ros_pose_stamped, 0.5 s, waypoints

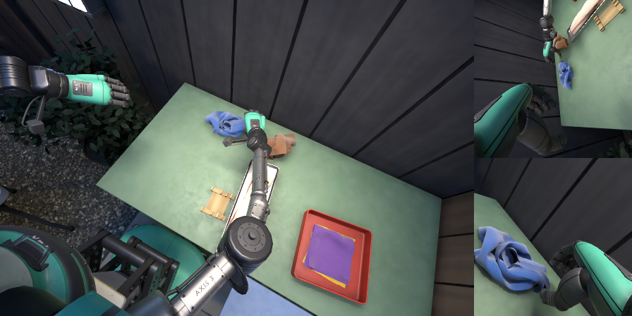R 720 -155 826, 34 19 -92, 81 43 39, 43, tips 15 18 124, 21 76 125, 4 76 125, -13 77 121, -27 78 109. L 467 196 1029, 44 23 -87, -46 89 1, 51, tips 15 -14 124, 21 -80 125, 4 -80 125, -13 -80 121, -27 -83 109. Base. Camera 238 -305 1560, 41 15 -90, 45 -89 5
right_pose: {position: {x: 0.7202, y: -0.1546, z: 0.8255}, orientation: {x: 0.504, y: 0.840, z: 0.174, w: 0.101}}
right_gripper: {position: 0.0430}
right_thumb: {thumb_x: 0.0154, thumb_y: 0.0182, thumb_z: 0.1241}
right_index: {index_x: 0.0207, index_y: 0.0763, index_z: 0.1252}
right_middle: {middle_x: 0.0042, middle_y: 0.0760, middle_z: 0.1249}
right_ring: {ring_x: -0.0126, ring_y: 0.0768, ring_z: 0.1213}
right_little: {little_x: -0.0270, little_y: 0.0785, little_z: 0.1090}
left_pose: {position: {x: 0.4673, y: 0.1960, z: 1.0290}, orientation: {x: -0.230, y: 0.939, z: 0.064, w: 0.248}}
left_gripper: {position: 0.0514}
left_thumb: {thumb_x: 0.0150, thumb_y: -0.0136, thumb_z: 0.1241}
left_index: {index_x: 0.0210, index_y: -0.0799, index_z: 0.1250}
left_middle: {middle_x: 0.0037, middle_y: -0.0802, middle_z: 0.1251}
left_ring: {ring_x: -0.0128, ring_y: -0.0803, ring_z: 0.1214}
left_little: {little_x: -0.0274, little_y: -0.0825, little_z: 0.1090}
base: {forward: 0.0000, left: 0.0000, turn_left: 0.000}

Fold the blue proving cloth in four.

right_pose: {position: {x: 0.7290, y: -0.1452, z: 0.7859}, orientation: {x: 0.523, y: 0.828, z: 0.173, w: 0.108}}
right_gripper: {position: 0.0435}
right_thumb: {thumb_x: 0.0155, thumb_y: 0.0178, thumb_z: 0.1241}
right_index: {index_x: 0.0211, index_y: 0.0762, index_z: 0.1251}
right_middle: {middle_x: 0.0042, middle_y: 0.0755, middle_z: 0.1247}
right_ring: {ring_x: -0.0126, ring_y: 0.0771, ring_z: 0.1213}
right_little: {little_x: -0.0271, little_y: 0.0788, little_z: 0.1090}
left_pose: {position: {x: 0.4671, y: 0.1958, z: 1.0291}, orientation: {x: -0.230, y: 0.939, z: 0.064, w: 0.248}}
left_gripper: {position: 0.0513}
left_thumb: {thumb_x: 0.0151, thumb_y: -0.0136, thumb_z: 0.1242}
left_middle: {middle_x: 0.0038, middle_y: -0.0799, middle_z: 0.1251}
left_ring: {ring_x: -0.0128, ring_y: -0.0805, ring_z: 0.1214}
left_little: {little_x: -0.0273, little_y: -0.0827, little_z: 0.1089}
base: {forward: 0.0001, left: -0.0001, turn_left: 0.000}
